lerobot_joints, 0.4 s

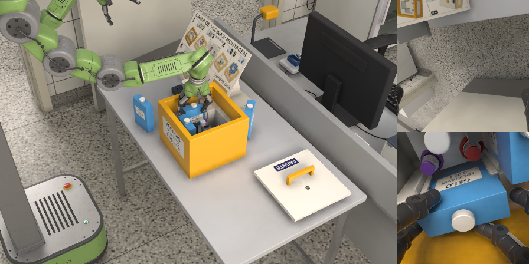R joints 20 32 17 51 56 -128 -135, 602 -338 160, 2 18 -98, -96 29 3, 68, tips 19 -29 145, 18 55 146, -18 19 145, -18 -52 147. L joints 0 -10 45 101 135 126 122, 562 197 328, 58 0 -81, -79 23 -56, 126, tips 18 74 147, 18 -74 147, -18 -74 147, -18 74 147. Torso joints 793. Base. Camera -122 -1559 1355, 38 62 -68, 86 -51 1
{"right_j1.pos": 19.7, "right_j2.pos": 32.0, "right_j3.pos": 16.8, "right_j4.pos": 51.1, "right_j5.pos": 55.6, "right_j6.pos": -127.6, "right_j7.pos": -135.3, "right_grip.pos": 54, "right_thumb_x.pos": 19.0, "right_thumb_y.pos": -28.9, "right_thumb_z.pos": 145.2, "right_index_x.pos": 18.4, "right_index_y.pos": 54.6, "right_index_z.pos": 146.4, "right_middle_x.pos": -18.4, "right_middle_y.pos": 19.2, "right_middle_z.pos": 144.7, "right_ring_x.pos": -18.4, "right_ring_y.pos": -52.3, "right_ring_z.pos": 146.6, "left_j1.pos": -0.1, "left_j2.pos": -10.1, "left_j3.pos": 45.4, "left_j4.pos": 101.2, "left_j5.pos": 135.3, "left_j6.pos": 126.0, "left_j7.pos": 122.2, "left_grip.pos": 100, "left_thumb_x.pos": 18.4, "left_thumb_y.pos": 74.0, "left_thumb_z.pos": 146.6, "left_index_x.pos": 18.4, "left_index_y.pos": -74.1, "left_index_z.pos": 146.5, "left_middle_x.pos": -18.4, "left_middle_y.pos": -74.0, "left_middle_z.pos": 146.6, "left_ring_x.pos": -18.4, "left_ring_y.pos": 74.1, "left_ring_z.pos": 146.6, "t1.pos": 792.6, "forward.pos": 0.0, "left.pos": 0.0, "turn_left.pos": 0.0}

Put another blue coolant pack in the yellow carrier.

{"right_j1.pos": 19.8, "right_j2.pos": 31.3, "right_j3.pos": 18.7, "right_j4.pos": 51.5, "right_j5.pos": 57.4, "right_j6.pos": -130.2, "right_j7.pos": -133.4, "right_grip.pos": 54, "right_thumb_x.pos": 18.7, "right_thumb_y.pos": -29.5, "right_thumb_z.pos": 146.1, "right_index_x.pos": 18.4, "right_index_y.pos": 54.9, "right_index_z.pos": 146.5, "right_middle_x.pos": -18.4, "right_middle_y.pos": 19.2, "right_middle_z.pos": 145.9, "right_ring_x.pos": -18.4, "right_ring_y.pos": -51.8, "right_ring_z.pos": 146.7, "left_j1.pos": -2.1, "left_j2.pos": -10.9, "left_j3.pos": 45.0, "left_j4.pos": 102.1, "left_j5.pos": 134.9, "left_j6.pos": 125.1, "left_j7.pos": 122.5, "left_grip.pos": 91, "left_thumb_x.pos": 18.4, "left_thumb_y.pos": 63.6, "left_thumb_z.pos": 146.6, "left_index_x.pos": 18.4, "left_index_y.pos": -63.1, "left_index_z.pos": 146.6, "left_middle_x.pos": -18.4, "left_middle_y.pos": -63.6, "left_middle_z.pos": 146.6, "left_ring_x.pos": -18.4, "left_ring_y.pos": 63.1, "left_ring_z.pos": 146.6, "t1.pos": 792.6, "forward.pos": -0.2, "left.pos": 0.1, "turn_left.pos": 0.0}
